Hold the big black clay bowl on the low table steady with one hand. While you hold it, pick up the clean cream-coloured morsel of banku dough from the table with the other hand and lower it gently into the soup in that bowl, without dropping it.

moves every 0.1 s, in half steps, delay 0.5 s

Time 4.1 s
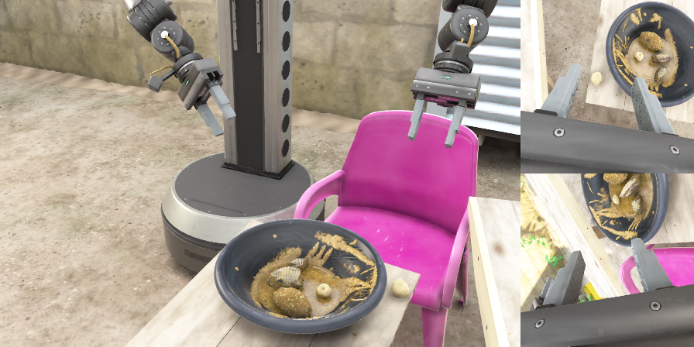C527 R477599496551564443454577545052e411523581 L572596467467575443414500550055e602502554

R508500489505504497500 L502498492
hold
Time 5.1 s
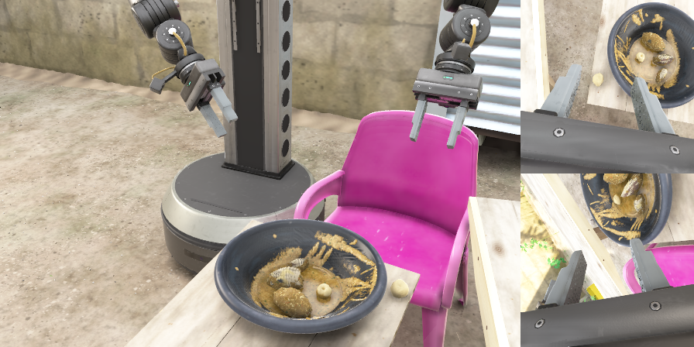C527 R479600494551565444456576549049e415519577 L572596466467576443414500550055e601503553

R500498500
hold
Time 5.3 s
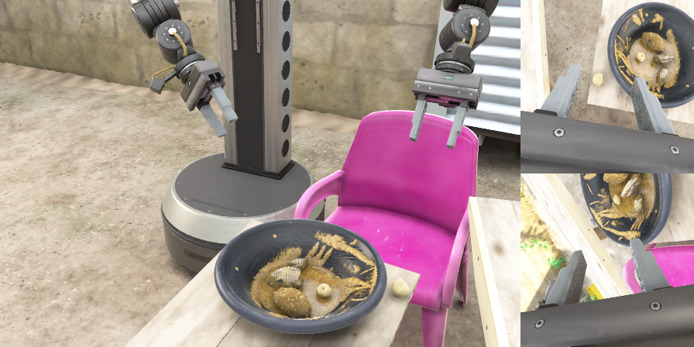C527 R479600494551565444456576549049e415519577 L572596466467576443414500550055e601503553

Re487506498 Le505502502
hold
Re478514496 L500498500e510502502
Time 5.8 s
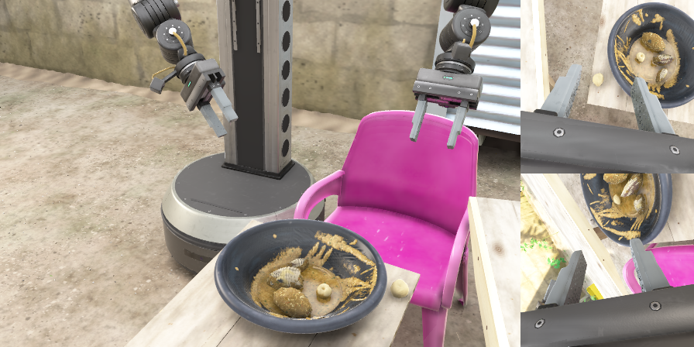C527 R479599494551565444456576549049e415519577 L572596466467576443414500550055e601503553

R500496500e476514493 Le512502501
Re474518493 Le513502500
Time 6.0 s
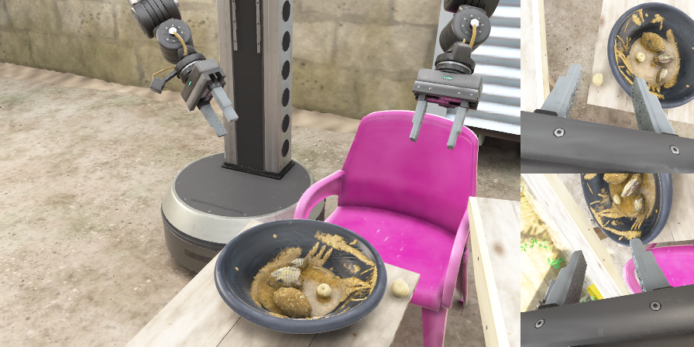C527 R479600494551565444456576549049e413520576 L572596466467576443414500550055e602503554

Re476518493 Le513502500
Re475520491 L500498500e513502500
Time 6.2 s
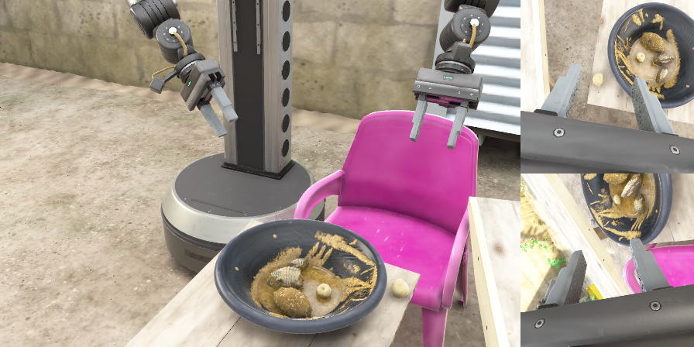C527 R479600494551565444456576549049e411522576 L572596466467576443413500550055e603504554

Re475520491 Le515500499
Re477522492 Le515500499
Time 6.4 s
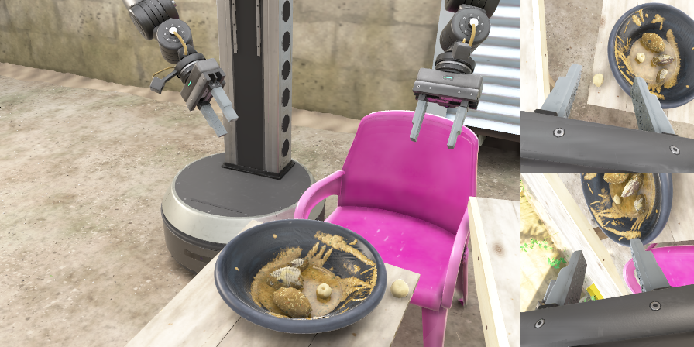C527 R479599494551565444456576549049e408523575 L573596466467576443413500550055e604504554

Re477522492 Le514500497
Re479524491 Le512498496
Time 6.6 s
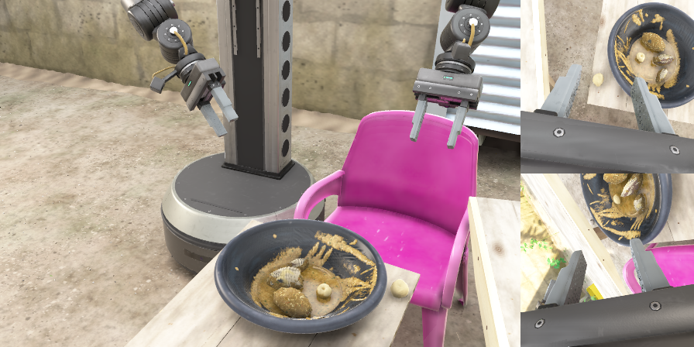C527 R479599494551565444456576549049e406525574 L572596466467576443413500550055e606504554

Re479524491 Le512498496
Re481524490 Le511496494
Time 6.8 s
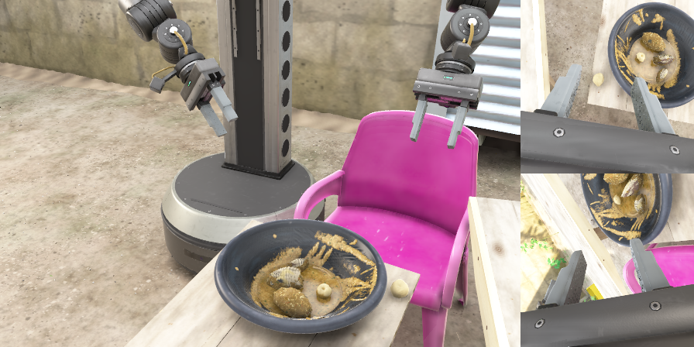C527 R479599494551565444456576549049e403527573 L573596466467575443413500550055e607504554

Re481524490 Le510492493
R500498500500500500500e484524491 Le506488490
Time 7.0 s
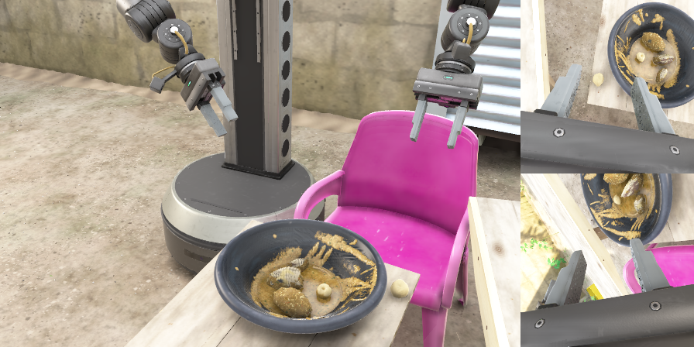C527 R479599494551565444456576549049e401530572 L572596466467576443413500550055e608504553

Re486522491 Le503488489
Re486520491 Le501486488
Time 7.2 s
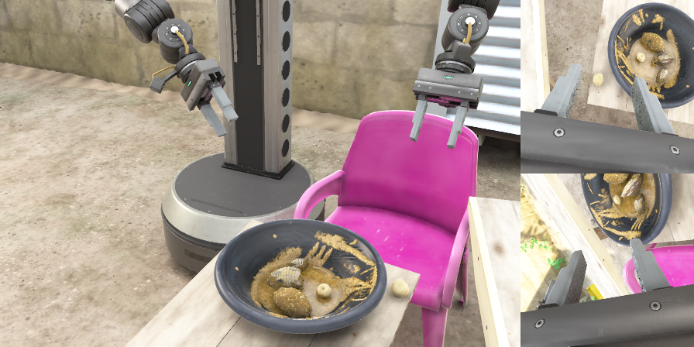C527 R479599494551565444456576549049e398532572 L572596466467575443413500550055e610504553

Re488520490 Le500482487
Re488522490 Le495478482
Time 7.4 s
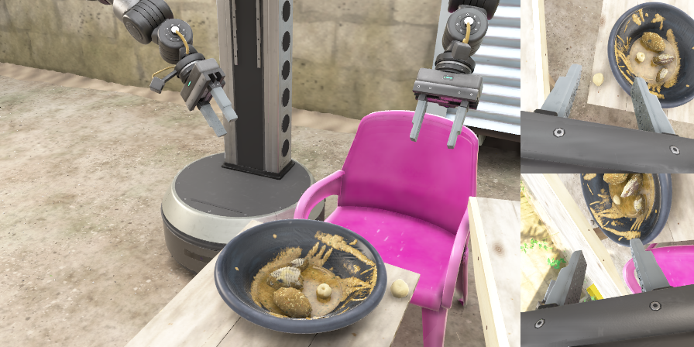C527 R479599494551565444456576549049e396535570 L573596466467576443413500550055e611504552

Re488522490 Le491476480
Re491522491 Le487478480
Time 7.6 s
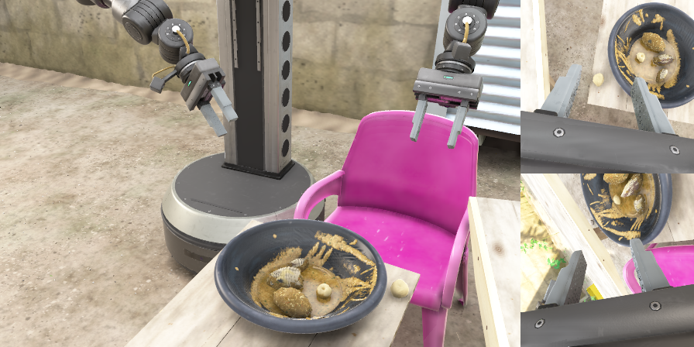C527 R479599494551565444456576549049e395537570 L572596466467575443413500550055e611502551

Re491520491 Le487480484
Re493520490 Le487486489
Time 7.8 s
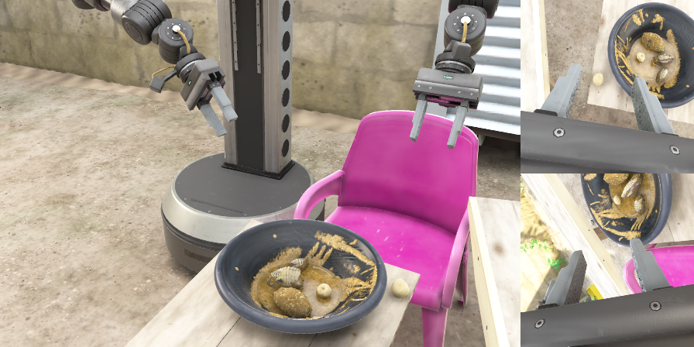C527 R479599494551565444456576549049e393539569 L573596466467575443413500550055e611501549

Re493520490 Le486488491
Re494520492 Le487490493
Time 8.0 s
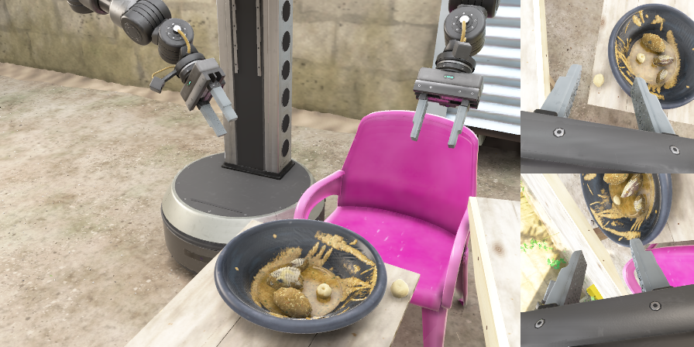C527 R479599494551565444456576549049e392542568 L573596466467576443413500550055e610498547

Re495518491 Le489494497
Re495518491 Le491498500
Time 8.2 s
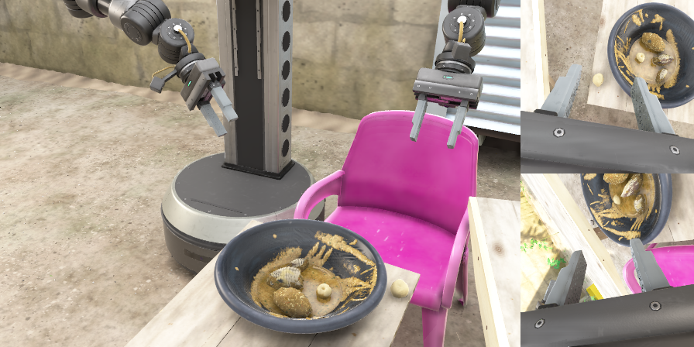C527 R479599494551565444456576549049e391544567 L572596466467576443414500550055e609496545

Re495518491 L498500501e489500501
R500500500e495518491 Le489500501
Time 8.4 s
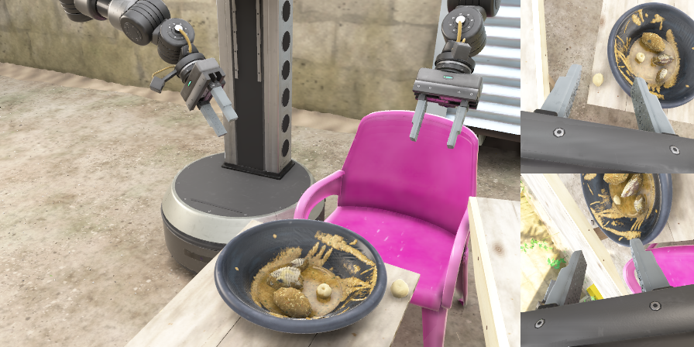C527 R479599494551565444456576549049e390546566 L572596466467575443413500550055e607495544

Re498518492 Le488500504
Re499516494 Le491502505
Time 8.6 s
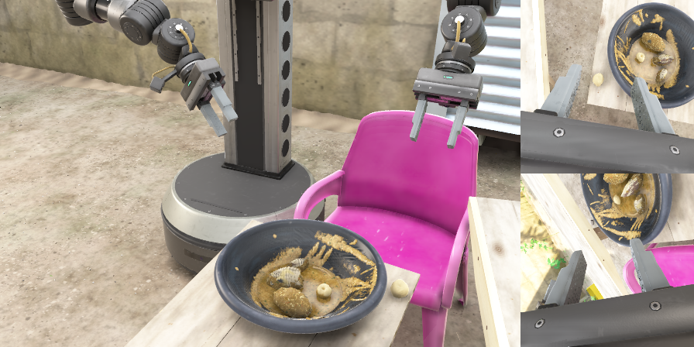C527 R479599494551565444456576549049e389548565 L573596466467576443413500550055e606494544

Re499512494 Le494504506
Re500510496 Le496504505
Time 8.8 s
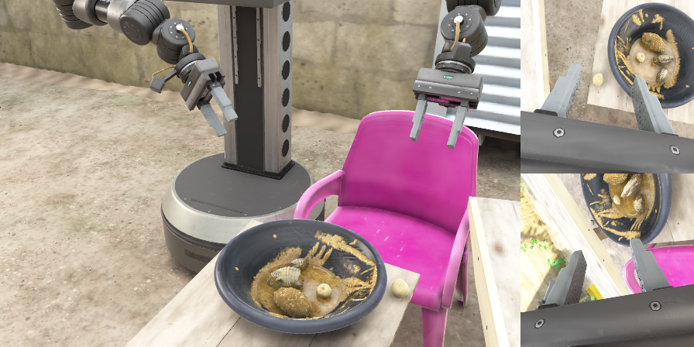C527 R479599494551565444456576549049e389550564 L572596466467575443413500550055e605494544

Re500508496 L501502502e495504503
hold
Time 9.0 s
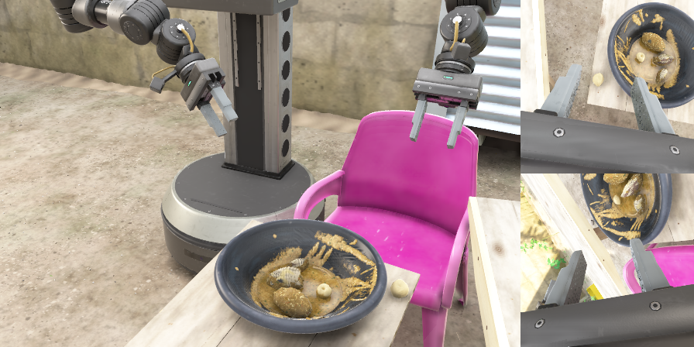C527 R479599494551565444456576549049e388552563 L572596466467575443414500550055e604494544

R500502500e501506497 Le496504502
hold
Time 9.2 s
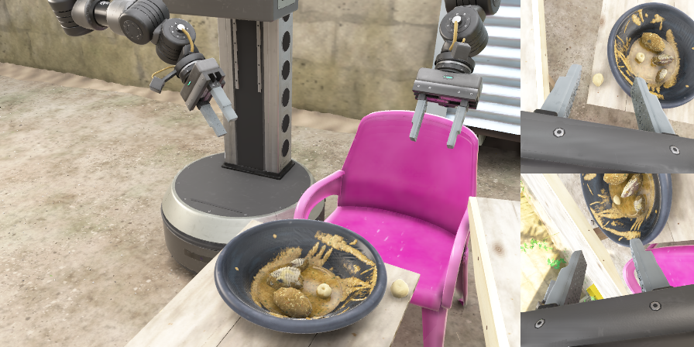C527 R479599494551565444456576549049e388553563 L572596466467575443413500550055e603494545

hold
hold
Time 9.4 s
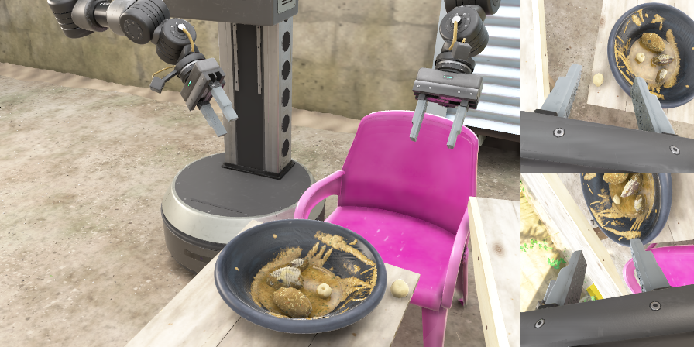C527 R479599494551565444456576549049e388554562 L572596466467575443413500550055e603494545

hold
L500502500
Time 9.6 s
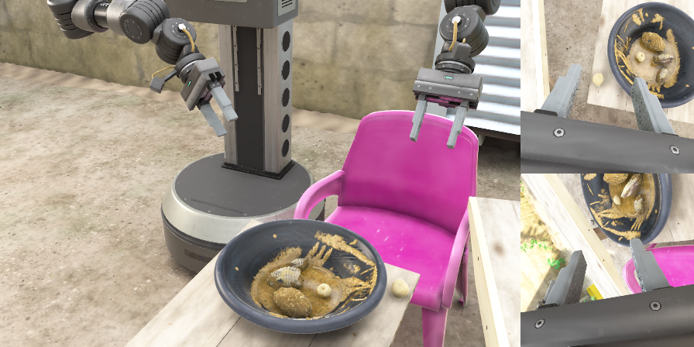C527 R479599494551565444456576549049e388554562 L572596466467575443413500550055e602495545

R500508500e500508500 L500508500e500508500
R498518501e500520500 L500518500e500518500
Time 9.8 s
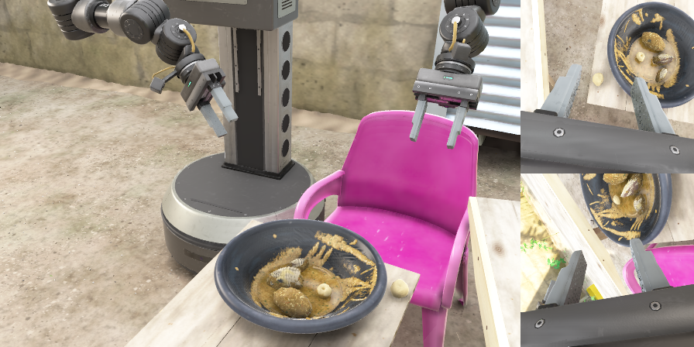C527 R479599494551565444456576549049e388555562 L572596466467576443413500550055e602495546

R498532501e500534500 L500530500e500532500
R500544500e500542500 L500542500e500542500
R500554500e503550501 L498554501e502554499
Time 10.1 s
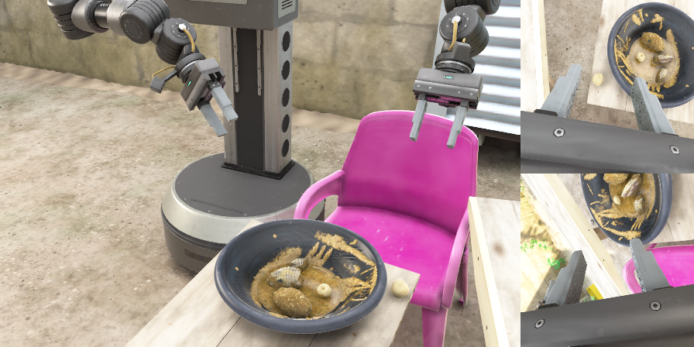C527 R479599494551565444456576549049e388555562 L572596466467575443414500550055e602495546

R500552500e501550502 L500554500e502552499
R500550500e501548502 L500550500e502550499
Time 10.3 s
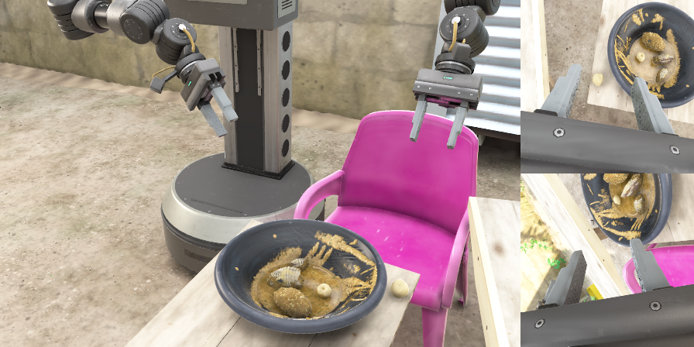C527 R479600494551565444456576549049e388556562 L572597466467575443414500550055e602497546

R500546500e500544500 L500544500e500544500
R500544500e500544500 L498542501e500544500
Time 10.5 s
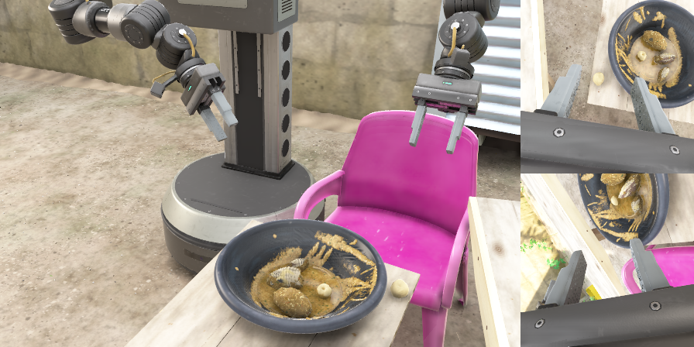C527 R479604494551565444456576549049e388561562 L572601466467575443414500550055e602501546

R500540500e500544500 L498542501e500542500
R500538500e500542500 L498540501e500540500
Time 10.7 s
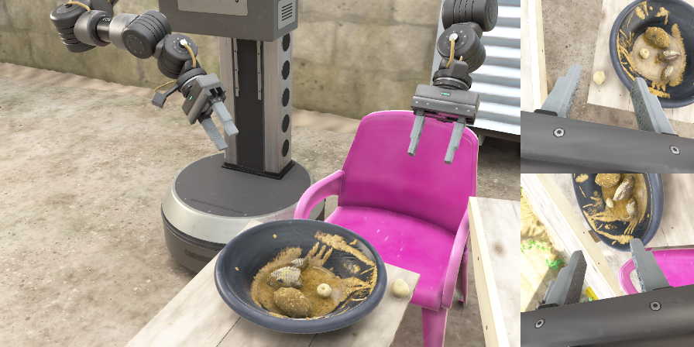C527 R479611494551566444456576549049e388566562 L573608466467576443413500550055e602507545

R498540501e500540500 L500540500e500540500
R500538500e500538500 L500538500e500538500
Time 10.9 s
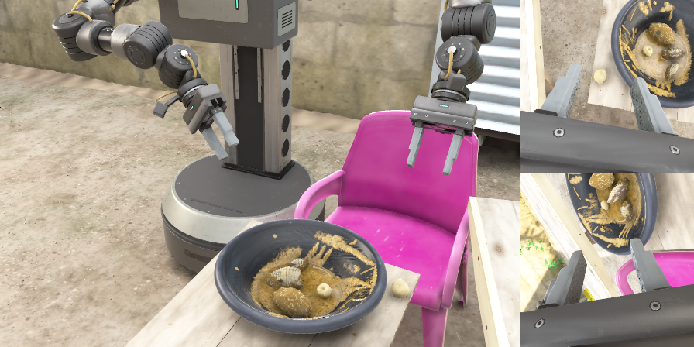C527 R479615494551565444456576549049e388571562 L573612466467575443414500550055e603512545

R500538500e500538500 L500538500e500538500
R500538500e500538500 L500538500e500538500
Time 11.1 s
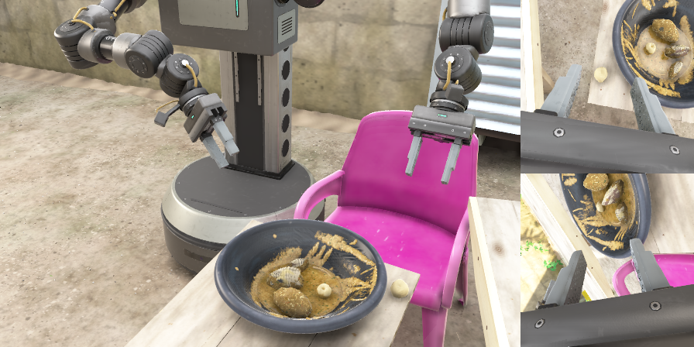C527 R479620494551565444456576549049e388576562 L572616466467575443414500550055e602516545

R498538501e500538500 L500536500e500538500
R498532501e499534498 L500532500e499532503
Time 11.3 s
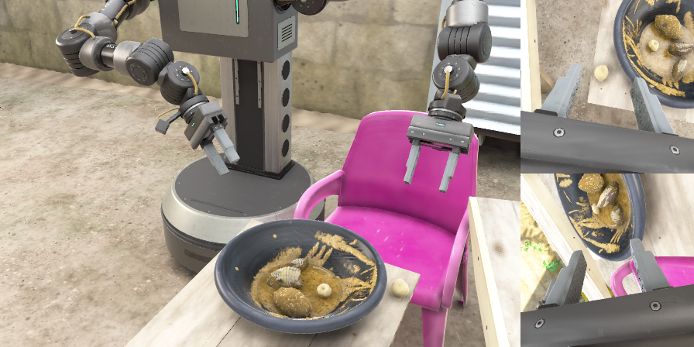C527 R479624494551565444456576549049e388580562 L572621466467575443414500550055e602520545

R500520500e501526497 L498520501e497522504
hold
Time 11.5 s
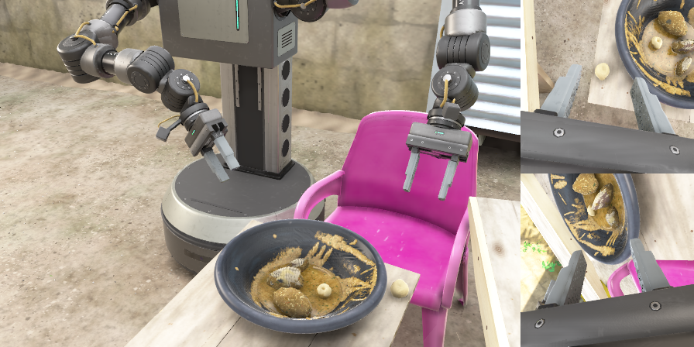C527 R479628494551565444456576549049e388584562 L572625466467575443414500550055e602525545

R501500502 L500498500
hold
